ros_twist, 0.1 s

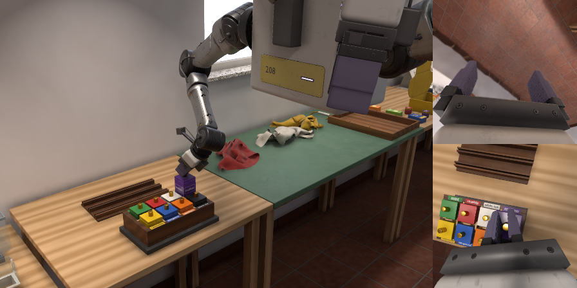R 146 -420 173, 28 -58 -77, -90 -43 0, 14. L 428 420 670, 19 -2 -98, -77 -62 -13, 94. Camera 797 691 785, -54 -76 -37, -81 58 0

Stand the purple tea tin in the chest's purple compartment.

right_twist: {linear: {x: 0.003, y: -0.001, z: -0.065}, angular: {x: 0.00, y: 0.00, z: 0.00}}
right_gripper: {position: 0.000}
left_twist: {linear: {x: 0.000, y: 0.000, z: 0.000}, angular: {x: 0.00, y: 0.00, z: 0.00}}
left_gripper: {position: 0.094}
